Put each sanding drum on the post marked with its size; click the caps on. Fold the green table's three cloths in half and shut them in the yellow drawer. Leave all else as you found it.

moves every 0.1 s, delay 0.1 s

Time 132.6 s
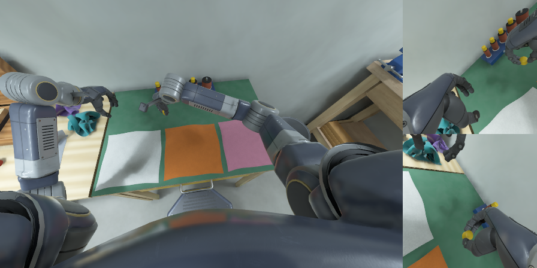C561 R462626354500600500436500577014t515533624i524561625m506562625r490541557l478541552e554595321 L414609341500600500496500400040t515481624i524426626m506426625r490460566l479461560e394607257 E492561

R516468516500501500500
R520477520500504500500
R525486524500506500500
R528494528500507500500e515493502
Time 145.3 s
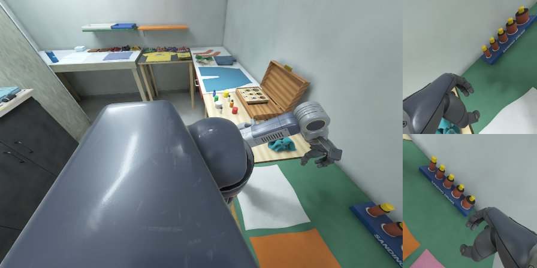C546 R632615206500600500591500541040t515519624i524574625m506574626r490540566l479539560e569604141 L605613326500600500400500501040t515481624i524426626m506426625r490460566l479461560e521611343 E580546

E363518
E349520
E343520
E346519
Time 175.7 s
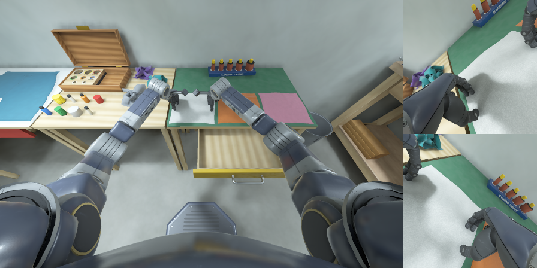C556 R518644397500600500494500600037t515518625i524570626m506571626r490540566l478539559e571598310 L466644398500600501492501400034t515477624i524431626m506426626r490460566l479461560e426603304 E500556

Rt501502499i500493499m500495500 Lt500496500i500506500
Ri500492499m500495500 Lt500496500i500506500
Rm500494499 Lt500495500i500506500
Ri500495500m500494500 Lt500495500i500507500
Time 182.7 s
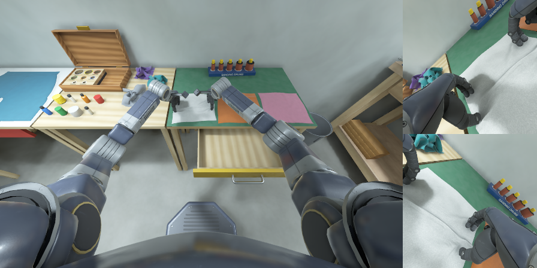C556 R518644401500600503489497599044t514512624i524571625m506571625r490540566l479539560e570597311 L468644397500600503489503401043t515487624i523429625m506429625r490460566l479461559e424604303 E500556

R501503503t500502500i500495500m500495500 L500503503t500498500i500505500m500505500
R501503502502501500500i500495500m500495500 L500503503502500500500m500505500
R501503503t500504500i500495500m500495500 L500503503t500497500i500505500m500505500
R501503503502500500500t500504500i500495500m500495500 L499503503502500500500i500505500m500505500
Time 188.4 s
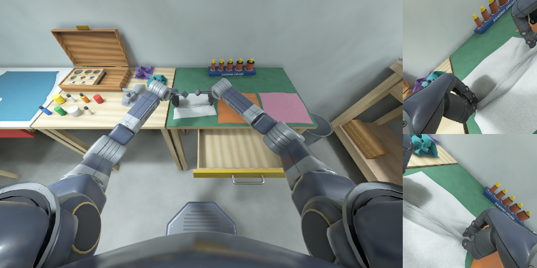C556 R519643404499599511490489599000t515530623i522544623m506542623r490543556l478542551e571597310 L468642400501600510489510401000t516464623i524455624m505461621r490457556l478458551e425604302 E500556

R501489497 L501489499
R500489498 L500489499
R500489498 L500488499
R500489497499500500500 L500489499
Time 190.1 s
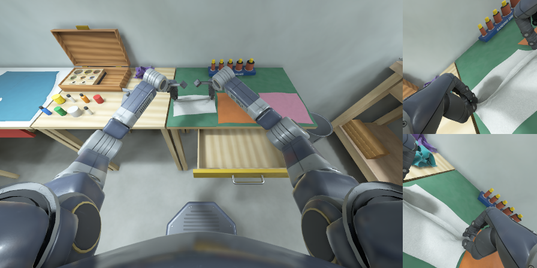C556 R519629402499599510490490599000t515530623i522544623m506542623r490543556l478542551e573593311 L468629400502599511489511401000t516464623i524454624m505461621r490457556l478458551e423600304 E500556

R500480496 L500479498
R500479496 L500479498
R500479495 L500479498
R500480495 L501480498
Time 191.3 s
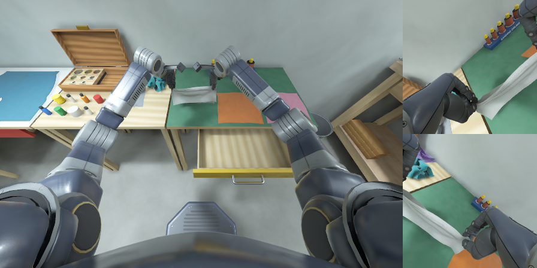C556 R519611400499599510490490599000t515530623i522544623m506542623r490543556l478542551e575586314 L467611399501599511489511401000t516464623i524454624m505461621r490457556l478458551e422592308 E500556

R500500498
hold
L500499499
hold
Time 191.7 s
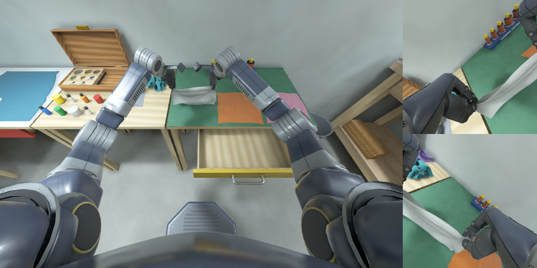C556 R519611399499599510491490599000t515530623i522544623m506542623r490543556l478542551e575586314 L468611399501599511489511401000t516464623i524454624m505461621r490457556l478458551e422592308 E500556

hold
R500499499
hold
hold
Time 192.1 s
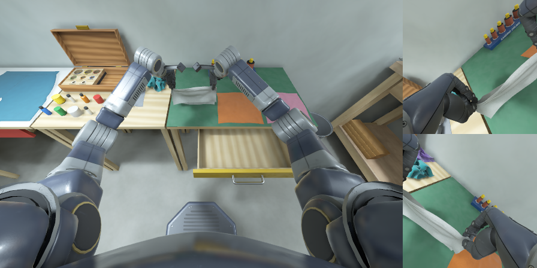C556 R519611399499599510491490599000t515530623i522544623m506542623r490543556l478542551e575586314 L468611399501599511489511401000t516464623i524454624m505461621r490457556l478458551e422592308 E500556

hold
hold
hold
hold
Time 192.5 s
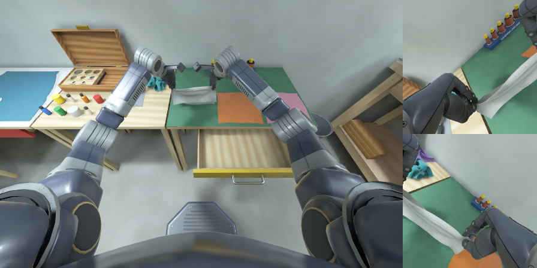C556 R519611399499599510491490599000t515530623i522544623m506542623r490543556l478542551e575586314 L468611399501599511489511401000t516464623i524454624m505461621r490457556l478458551e422592308 E500556

hold
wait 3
R505499496 L505499496
R510499492 L510499492
R516499488e516504493 L516499488
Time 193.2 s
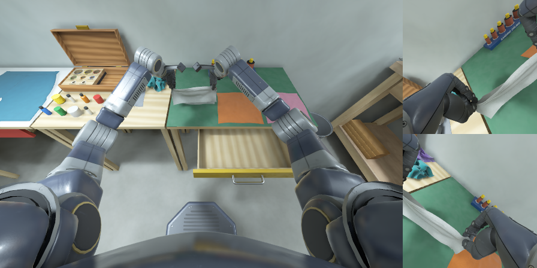C556 R519611399499599510491490599000t515530623i522544623m506542623r490543556l478542551e576587313 L468611399501599511489511401000t516464623i524454624m505461621r490457556l478458551e422592308 E500556

R520499485e520505491 L520499485
R523500483 L523499483e505501501
R525500481 L525500481e506501502
R526499481 L526499481
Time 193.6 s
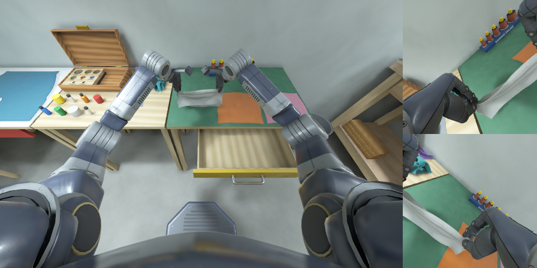C556 R528611393499599510491489599000t515530623i522544623m506542623r490543556l478542551e584590309 L476611393501599511489511401000t516464623i524454624m505461621r490457556l478458551e423594308 E500556

R526500481 L526500481
R526499481 L526499481
R526499481 L526499481
R526499481500499499500 L525499481
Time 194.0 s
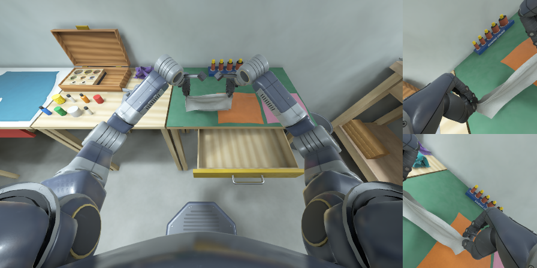C556 R539611385499599511491489599000t515530623i522544623m506542623r490543556l478542551e593594302 L488611385501599511489511401000t516464623i524454624m505461621r490457556l478458551e427595309 E500556

R525499481 L526500481
R525500480e517506480 L526499481e512499504
R525500481e517505480 L525499481e512498505
R525500481 L525499481e514499504
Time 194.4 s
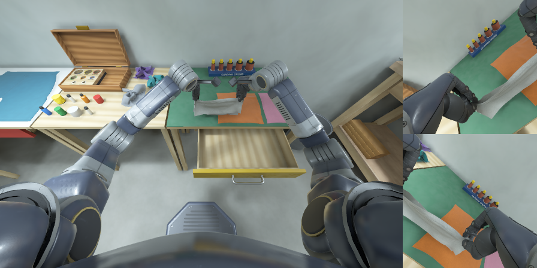C556 R550611377499599511490489599000t515530623i522544623m506542623r490543556l478542551e600598293 L499611377501599511489511401000t516464623i524454624m505461621r490457556l478458551e433596311 E500556

R525499481 L526499481e515499504
R526499481 L525499481
R525500481 L525500482
R525500482t503525491 L524500482
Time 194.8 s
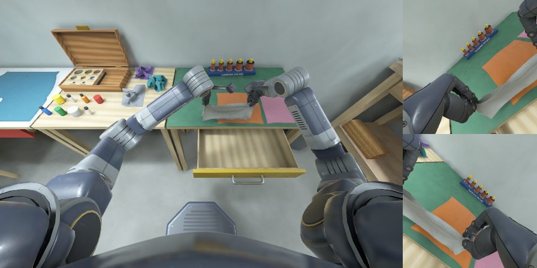C556 R562611369499599511490489599000t515530623i522544623m506542623r490543556l478542551e606602283 L510611369501599511489511401000t516464623i524454624m505461621r490457556l478458551e439595312 E500556

R524501482 L523502482
R521505484 L522505484500500499500
R519509486 L519509487
R517513489 L516514489
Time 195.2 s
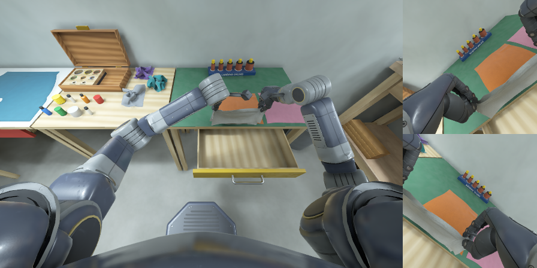C556 R572612361499599511490489599000t515530623i522544624m506542623r490543556l478542551e609606273 L521612362501599511489511401000t516464623i524454624m505461621r490457556l478458551e447596313 E500556

R514517492e499510481 L514518491e508504498
R512522495e497511482 L512522494
R510526496e494513483 L510525497
R509528497 L508528498
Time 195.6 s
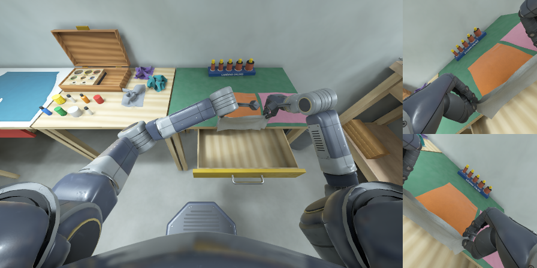C556 R579620358499599511490489599000t515530623i522544624m506542623r490543556l478542551e608611264 L528620358501599510489511401000t516464623i524454624m505461621r490457556l478458551e451598312 E500556

R508528498 L508529498
R506525499 L507525498
R505521499 L505520499
R504515499 L503515499
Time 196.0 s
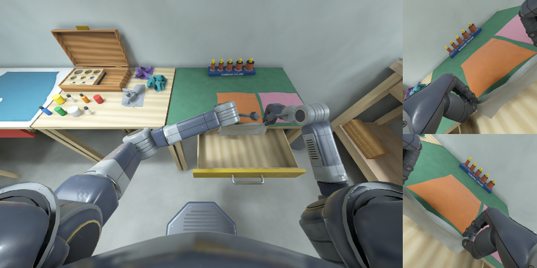C556 R583632358499599510490490599000t515530623i522544624m506542623r490543556l478542551e604616258 L532632358501599510489510401000t516464623i524454624m505461621r490457556l478458551e453603309 E500556

R503510499 L502511499
R500505499
L499501499
L499499499
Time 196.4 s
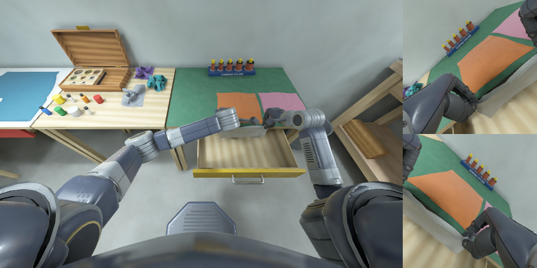C556 R585638358499599510490489599000t515530623i522544624m506542623r490543556l478542551e602619255 L533637358501599510489510401000t516464623i524454624m505461621r490457556l478458551e454605308 E500556

hold
hold
hold
hold
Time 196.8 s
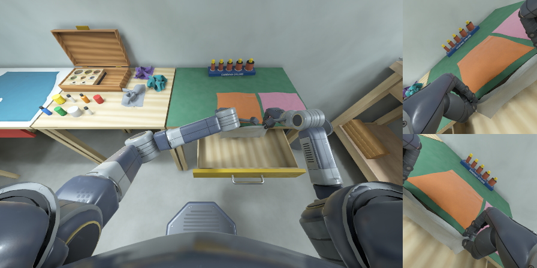C556 R585638358499599510490489599000t515530623i522544624m506542623r490543556l478542551e602619255 L533637357502599510489510401000t516464623i524454624m505461621r490457556l478458551e454605308 E500556

R498498499 L498499499
hold
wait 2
R499501497 L499501497
R499503494 L499503495
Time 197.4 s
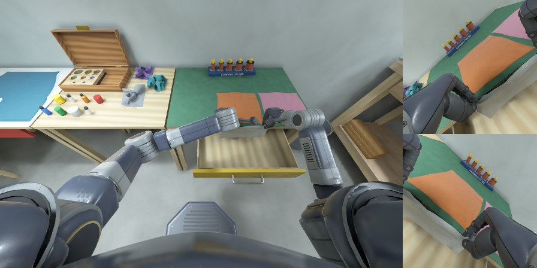C556 R584637358499599511490489599000t515530623i522544624m506542623r490543556l478542551e602619256 L533637357502599510489511401000t516464623i524454624m505461621r490457556l478458551e454605308 E500556

R499504492501500500500 L499504492
R499505490 L499506489501500500500
R499507488 L499508488e497504497
R499508487501500501500e492506486 L499508488
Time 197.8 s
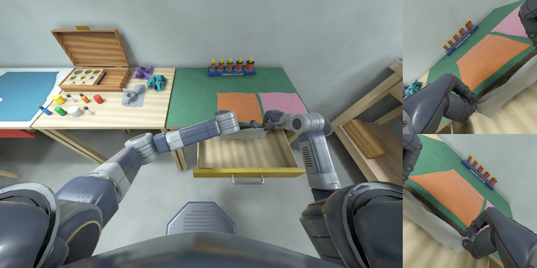C556 R584640355499599511490489599000t515530623i522544624m506542623r490543556l478542551e599621252 L533639355502599511489511401000t516464623i524454624m505461621r490457556l478458551e453607306 E500556

R499508487 L499508487501500500500
R499509487 L499509487
R499509487 L499510488501500500500
R499509487501500500500 L499510488
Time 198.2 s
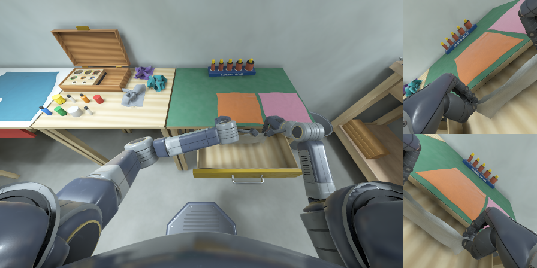C556 R584644349498599512490488599000t515530623i522544624m506542623r490543556l478542551e594624245 L533643349502599512489512401000t516464623i524454624m505461621r490457556l478458551e452609304 E500556

R499510487 L499510488501500500500
R499510488501500500500 L499510488501500500500
R500510488501500500500 L499510488501500500500
R500510488501500500500 L499510488502500500500
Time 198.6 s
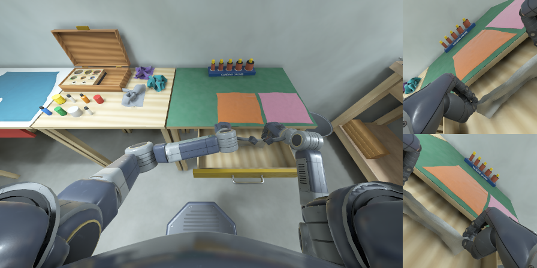C556 R584648344498599514490486599000t515530623i522544624m506542623r490543556l478542551e587628239 L533648345502599513489514402000t516464623i524454624m505461621r490457556l478458551e451612301 E500556

R499509490 L499509490
R499505494501500499500e473508498 L499507492
R500505494e442516512 L499507493
R499509490501500500500e426515520 L499508492501500500500
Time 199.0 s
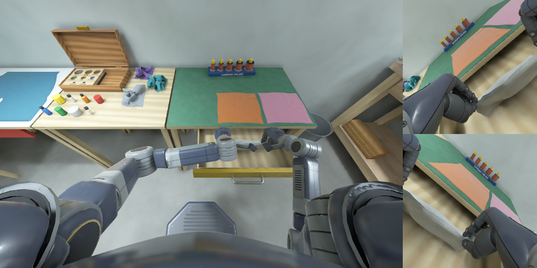C556 R584652341499599516490484598000t515530623i522544624m506542623r490543556l478542551e576632236 L533652341501599515489515402000t516464623i524454624m505461621r490457556l478458551e451615299 E500556

R497512488e434506519 L499510490
R499510488501500500500e450499515 L499511489502500499500
R499511488e464497510 L500511489
R499512489e474496506 L500511488501501500500
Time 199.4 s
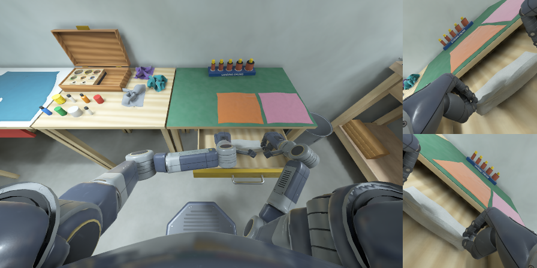C556 R585657337498598518491482598000t515530623i522544624m506542623r490543556l478542551e548635244 L533657337502599517489517402000t516464623i524454624m505461621r490457556l478458551e450617296 E500556

R500512489501500500500e480496502 L500511489501501500500
R499511489e484496499 L500512490501500500500
R499511490501500500500e488497498 L499512490502499500500
R500510491501500500500e491498498 L499510490
